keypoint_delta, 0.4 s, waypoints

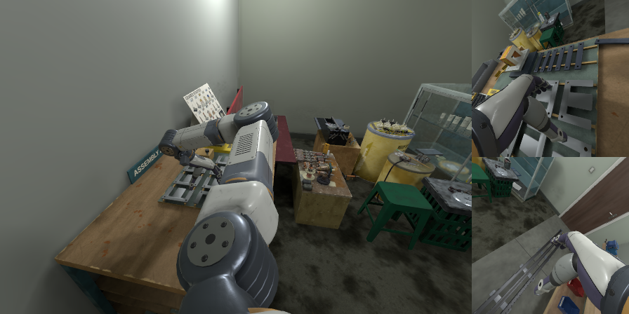R 570 282 -19, 0 100 0, 99 0 12, 96, tips 15 -12 123, 21 106 124, 4 106 125, -13 107 122, -28 104 102. L -116 502 613, 1 100 -6, -90 -2 -43, 96, tips 15 18 120, 21 -98 125, 4 -99 125, -12 -100 121, -28 -99 105. Base. Head 83 31. Camera 557, 0 52 85, 100 0 0

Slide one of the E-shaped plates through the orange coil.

R500500500 L478501537564500463469497540t500487504i500502500m500503500r500503500l500502500 B500500500
